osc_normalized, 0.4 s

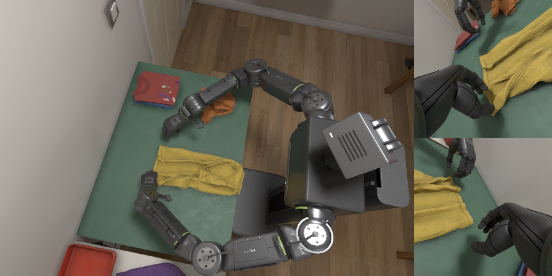R 582 -127 92, 6 5 -100, 79 60 8, 26, tips 13 20 104, 18 59 105, 3 59 105, -10 59 102, -23 60 92. L 610 99 58, 0 -1 -100, -30 95 -1, 27, tips 13 -20 104, 18 -59 105, 4 -59 105, -10 -59 102, -23 -61 91. Base. Camera 422 274 1155, 1 -36 -93, -98 -19 7

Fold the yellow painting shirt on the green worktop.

[0.017, -0.016, 0.003, -0.006, 0.010, -0.038, 0.35, 0.000, 0.000, 0.000, 0.000, 0.000, 0.000, 0.000, 0.000, 0.000, 0.000, 0.000, 0.000, 0.000, 0.000, 0.000, 0.020, 0.010, -0.007, 0.006, -0.001, 0.008, 0.33, 0.000, 0.000, 0.000, 0.000, 0.000, 0.000, 0.000, 0.000, 0.000, 0.000, 0.000, 0.000, 0.000, 0.000, 0.000, 0.000, 0.000, 0.000]
